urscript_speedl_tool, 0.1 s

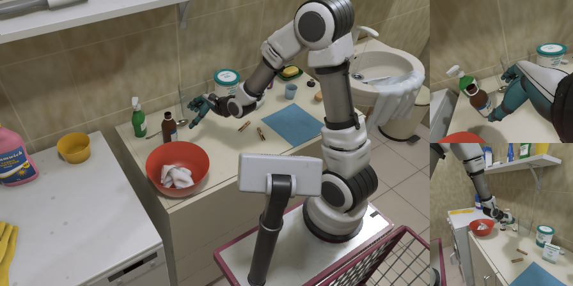R -67 800 936, -70 71 -5, -7 0 100, 90, tips 15 -6 124, 21 99 125, 4 99 125, -12 100 122. Camera 934, 1 71 71, 100 -2 0

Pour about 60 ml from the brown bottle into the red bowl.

speedl(in_tool([0.003, -0.003, 0.003, 0.00, 0.00, 0.00]), a=5)
rq_move(16)
set_thumb([0.000, 0.000, 0.000])
set_index([0.000, 0.000, 0.000])
set_middle([0.000, 0.000, 0.000])
set_ring([0.000, 0.000, 0.000])
